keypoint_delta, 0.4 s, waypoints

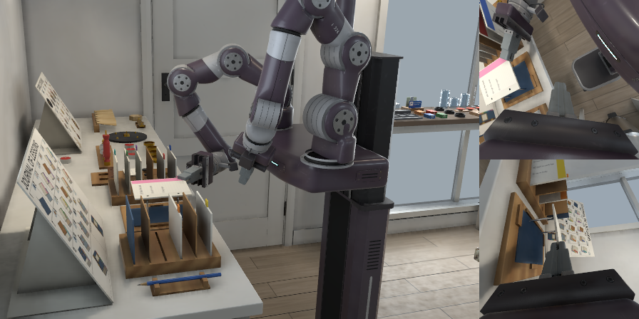R -144 471 1377, -48 5 -88, 2 -100 -6, 3. L 25 420 1253, -19 85 49, 89 36 -28, 0. Base. Camera 1426, 1 28 96, 100 -3 0

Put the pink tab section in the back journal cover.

R500503500500496500500505500 L500500500504502499496498501 B500500500
